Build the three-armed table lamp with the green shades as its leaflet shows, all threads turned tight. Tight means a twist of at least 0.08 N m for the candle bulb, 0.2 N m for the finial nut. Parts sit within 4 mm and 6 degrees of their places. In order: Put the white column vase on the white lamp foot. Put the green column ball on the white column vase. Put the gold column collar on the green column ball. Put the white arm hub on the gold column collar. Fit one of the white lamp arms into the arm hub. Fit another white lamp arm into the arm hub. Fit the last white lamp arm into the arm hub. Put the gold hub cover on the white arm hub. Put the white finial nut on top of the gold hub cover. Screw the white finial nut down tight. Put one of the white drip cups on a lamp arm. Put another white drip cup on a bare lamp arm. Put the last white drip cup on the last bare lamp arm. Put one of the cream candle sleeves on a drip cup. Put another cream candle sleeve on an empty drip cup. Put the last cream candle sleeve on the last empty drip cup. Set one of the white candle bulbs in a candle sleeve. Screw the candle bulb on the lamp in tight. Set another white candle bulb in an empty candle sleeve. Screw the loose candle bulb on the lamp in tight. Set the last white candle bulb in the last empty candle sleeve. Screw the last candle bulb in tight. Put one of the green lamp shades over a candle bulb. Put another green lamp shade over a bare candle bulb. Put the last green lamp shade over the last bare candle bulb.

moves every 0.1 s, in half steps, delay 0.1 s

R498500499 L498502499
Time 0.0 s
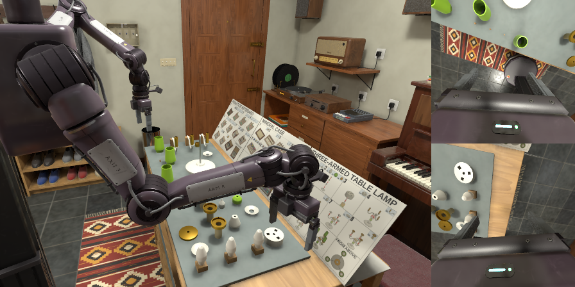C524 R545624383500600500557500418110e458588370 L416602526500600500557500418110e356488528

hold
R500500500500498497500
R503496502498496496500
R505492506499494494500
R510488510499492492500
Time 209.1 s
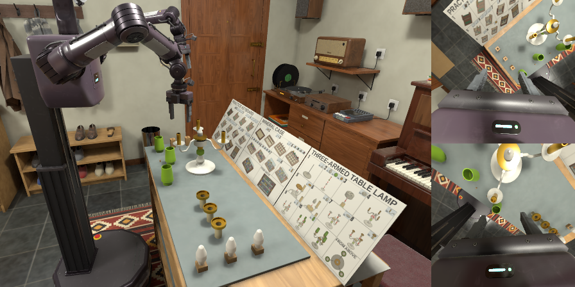C524 R458598526499600499590500457076e430500463 L454555638519598492461500408070e366495649

R530562429e506538459
R530564429e509552456
R530564429e509562459
R530566429e505562458
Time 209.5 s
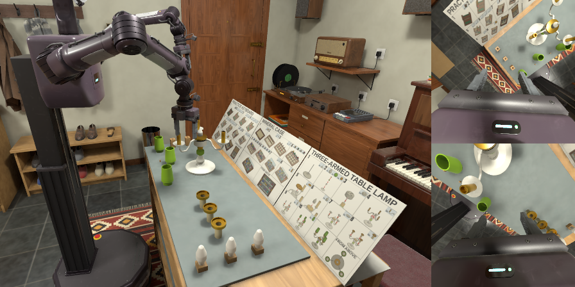C524 R466612510500600500590500456076e431511453 L454555638519598492461500408070e366495649

R530566429e501558466
R531568431e500544477
R530568432501500498500e499538484
R529566434e498548480
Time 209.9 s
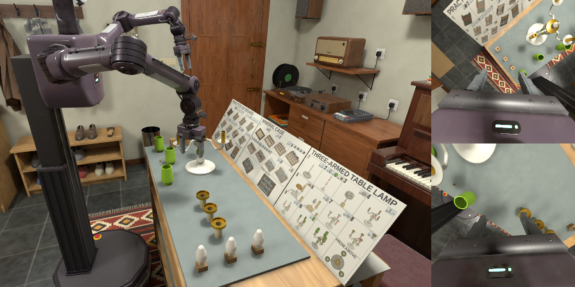C524 R473627495500600500590500457076e431521446 L454555638519598492461500408070e366495649

R529568434
R529570434
R526566441e501552498 L497502498
R521558450e500544503
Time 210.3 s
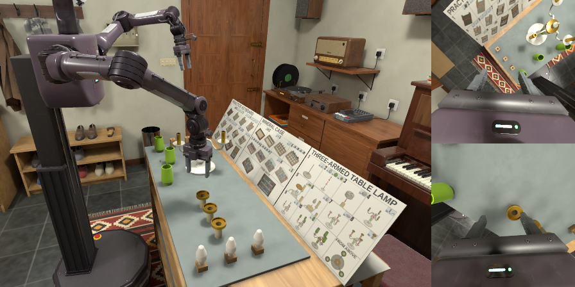C524 R480642481499600500590501457076e430533444 L454555638519598492461500408070e366495649

R513546464e504532508
R508532481e504522511
R502518491e501510508
hold
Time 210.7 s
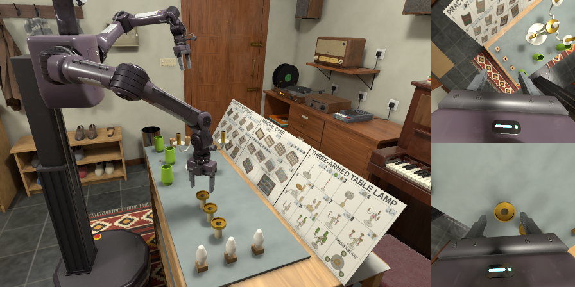C524 R483651474500600500590500456076e430538444 L454555638519598492461500408070e366495649

hold
hold
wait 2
R497500500
hold
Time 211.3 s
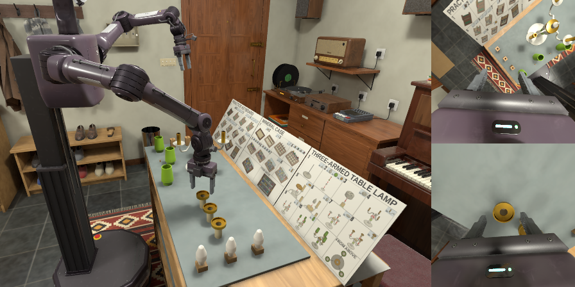C524 R483651474500600500590500456076e430538444 L454556638519598492461500408070e366495649

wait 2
R500520500
R501538498
R500540500500498500500
R500534500
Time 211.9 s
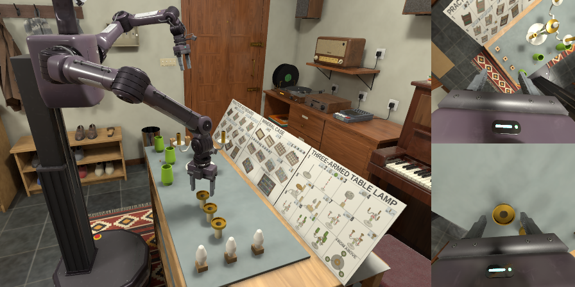C524 R483657474500600500590500457076e431542447 L454556638519598492461500408070e366495649

R498520499
hold
hold
R497500498500500500460
